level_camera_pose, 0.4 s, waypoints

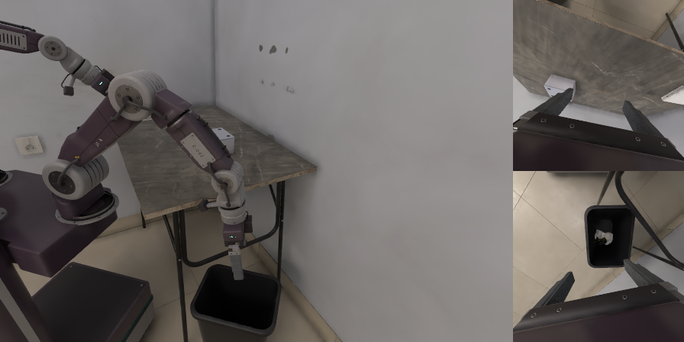R -12 561 511, 14 99 -1, 1 0 100, 110. L -433 265 914, 56 72 42, -60 0 80, 110. Camera 1184, 3 48 88, 100 -6 0
R497640378514599499501500600110 L392566479556572542440500580110

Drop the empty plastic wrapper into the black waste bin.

done
